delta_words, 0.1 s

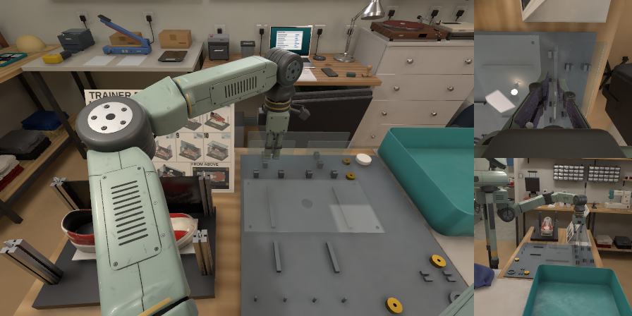R 102 422 510, 1 100 0, 1 0 100, 15. Base. Head -29 41. Camera 535, 0 66 75, 100 0 0

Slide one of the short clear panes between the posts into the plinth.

R down 2 tipaway 0 B500500500
